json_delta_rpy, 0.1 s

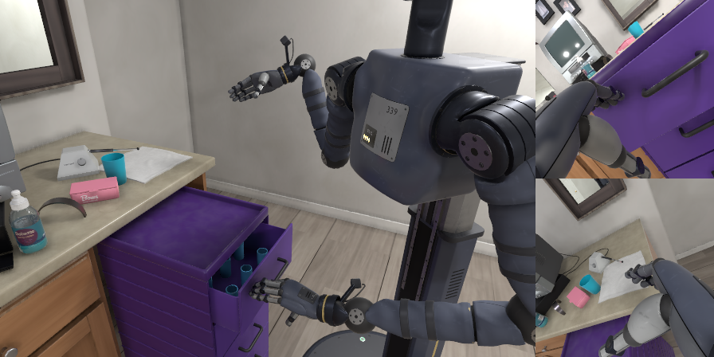R 271 -523 472, 80 42 -43, 43 -90 -8, 96, tips 15 -12 123, 21 106 124, 4 106 125, -13 107 122, -28 104 102. L 347 -21 68, 48 -47 -74, -52 52 -67, 96, tips 15 12 123, 21 -105 124, 4 -105 125, -13 -107 122, -28 -104 102. Camera 577 597 738, -29 -85 -44, -94 33 0

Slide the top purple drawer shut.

{"left": {"position": {"x": 8.3, "y": -7.9, "z": -0.3}}}
